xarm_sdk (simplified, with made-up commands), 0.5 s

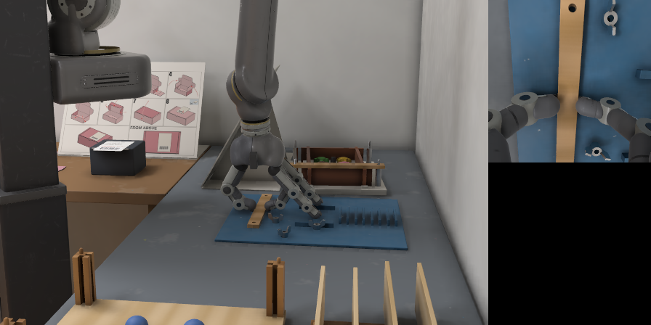R 372 -146 13, 15 10 -98, 73 -68 4, 17, tips 0 -23 157, 30 117 164, 0 17 160, -30 117 164. Base. Camera -451 -1319 453, 54 81 -23, 83 -55 -1
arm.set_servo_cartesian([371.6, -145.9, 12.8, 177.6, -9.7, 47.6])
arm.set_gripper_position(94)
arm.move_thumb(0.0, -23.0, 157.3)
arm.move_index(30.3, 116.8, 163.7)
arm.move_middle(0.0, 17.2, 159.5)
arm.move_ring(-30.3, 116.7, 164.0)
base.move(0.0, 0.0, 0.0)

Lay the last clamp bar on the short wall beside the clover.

arm.set_servo_cartesian([378.3, -144.5, 34.9, 177.6, -9.8, 49.1])
arm.set_gripper_position(11)
arm.move_thumb(0.0, -21.1, 157.2)
arm.move_index(30.3, 109.8, 168.1)
arm.move_middle(0.0, 14.5, 158.8)
arm.move_ring(-30.3, 115.5, 165.0)
base.move(-0.1, 0.0, 0.0)
